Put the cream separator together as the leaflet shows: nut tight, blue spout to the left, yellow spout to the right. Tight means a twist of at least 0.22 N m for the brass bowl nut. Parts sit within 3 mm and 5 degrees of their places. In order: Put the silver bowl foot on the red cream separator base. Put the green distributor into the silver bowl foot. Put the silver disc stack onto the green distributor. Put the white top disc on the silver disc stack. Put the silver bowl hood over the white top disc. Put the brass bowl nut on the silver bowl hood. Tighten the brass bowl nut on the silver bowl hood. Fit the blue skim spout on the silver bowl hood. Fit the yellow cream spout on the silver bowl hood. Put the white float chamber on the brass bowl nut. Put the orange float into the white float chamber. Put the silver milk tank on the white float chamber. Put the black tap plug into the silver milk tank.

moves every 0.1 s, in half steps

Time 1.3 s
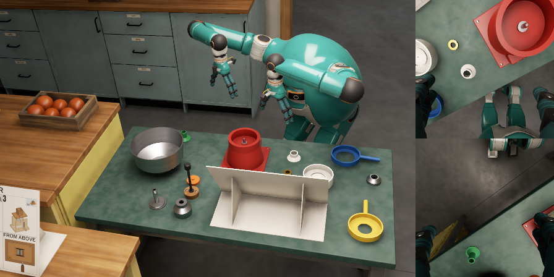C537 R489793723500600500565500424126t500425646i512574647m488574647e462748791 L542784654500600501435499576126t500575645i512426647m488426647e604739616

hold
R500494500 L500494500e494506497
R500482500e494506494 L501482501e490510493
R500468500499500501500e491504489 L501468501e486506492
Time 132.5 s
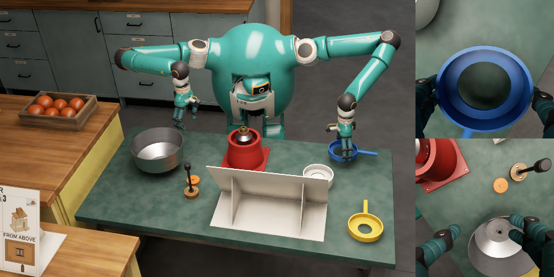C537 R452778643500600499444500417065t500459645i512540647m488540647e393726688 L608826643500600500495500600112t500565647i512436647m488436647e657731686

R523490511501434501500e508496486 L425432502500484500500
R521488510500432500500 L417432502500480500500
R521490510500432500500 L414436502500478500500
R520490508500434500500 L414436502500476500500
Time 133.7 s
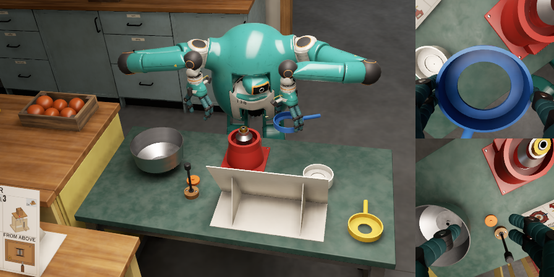C537 R465772649500600500581500442065t500459645i512540647m488540647e398727679 L550786645501600500447501585112t500565647i512436647m488436647e626738643

R516494510501434499500 L431474505500488500500
R516494510501432499500 L452490503
R517492508500432500500 L477498500
R518492507500432500500e511498486 L494500500
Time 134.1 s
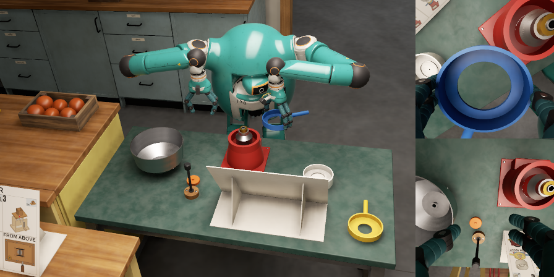C537 R468771651500600500599500489065t500459645i512540647m488540647e399728676 L542784646501600500444501583112t500565647i512436647m488436647e614737636

R518492507500434500500 L500500500
R517494508500434500500
R517496508500432500500
R517492508500432500500
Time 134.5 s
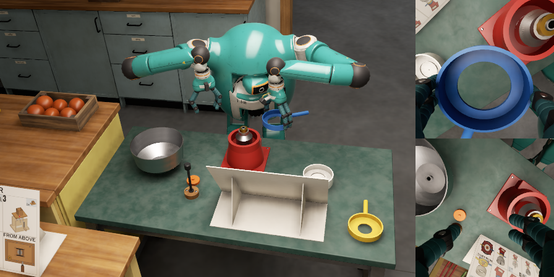C537 R472769653500600500592500540065t500459645i512540647m488540647e402729673 L542784646500600500444500583112t500565647i512436647m488436647e614736637

R518492510500434500500
R521492510500434500500e514492486
R521494510500432500500e514484489
R523494511500432500500e518490484
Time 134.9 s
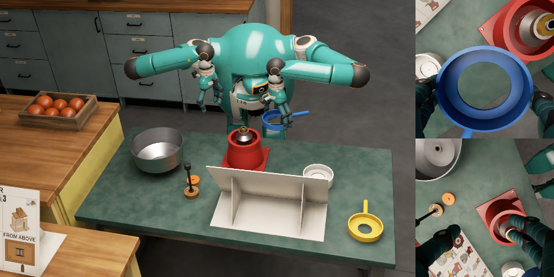C537 R476768654500600500565500576065t500459645i512540647m488540647e405728669 L542784646500600500444500583112t500565647i512436647m488436647e615737637

R524494512500434500500e520498480
R526494511500438500500e520484486
R523502511500452500500e517486489
R518506510500470500500
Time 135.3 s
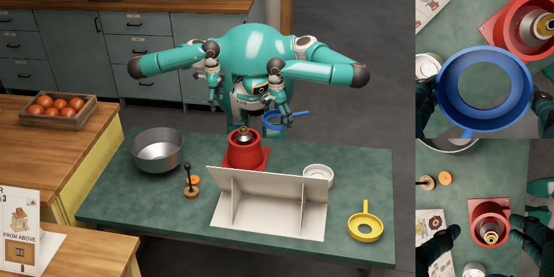C537 R482768657500600500524500597065t500459645i512540647m488540647e409726666 L542784646500600500444500583112t500565647i512436647m488436647e614737636

R511506506500486500500
hold
hold
R500500500500500500500
hold
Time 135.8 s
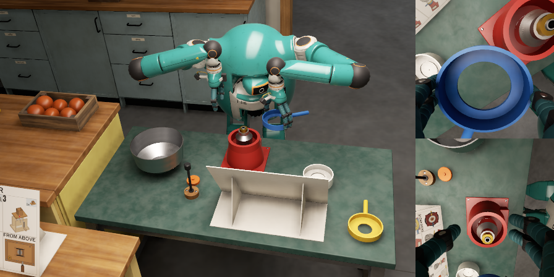C537 R483768658500600500520500598065t500459645i512540647m488540647e411726664 L542784646500600500444500583112t500565647i512436647m488436647e614737636

B499501494
B498504482
B497508468
B495510457
